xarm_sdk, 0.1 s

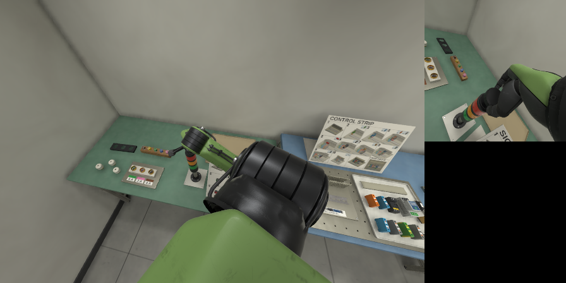R 403 -279 359, 3 -3 -100, 85 -53 4, 29, tips 14 16 124, 14 76 125, 6 45 63, -10 43 55. Base. Head -52 54. Camera 96 -56 905, 36 -46 -81, -79 -61 0
arm.set_servo_cartesian([403.1, -278.6, 359.2, 177.6, 0.2, 57.9])
arm.set_gripper_position(255)
arm.move_thumb(14.0, 16.5, 124.0)
arm.move_index(14.4, 75.5, 125.3)
arm.move_middle(6.3, 44.9, 62.8)
arm.move_ring(-9.9, 42.9, 55.3)
base.move(0.0, 0.0, 0.0)
head.move(-52.1, 54.0)

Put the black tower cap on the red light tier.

arm.set_servo_cartesian([403.3, -275.1, 352.0, 179.7, -0.3, 56.9])
arm.set_gripper_position(118)
arm.move_thumb(15.5, 32.2, 121.5)
arm.move_index(16.2, 60.0, 122.6)
arm.move_middle(6.3, 44.4, 63.1)
arm.move_ring(-9.9, 42.5, 55.6)
head.move(-51.9, 54.0)
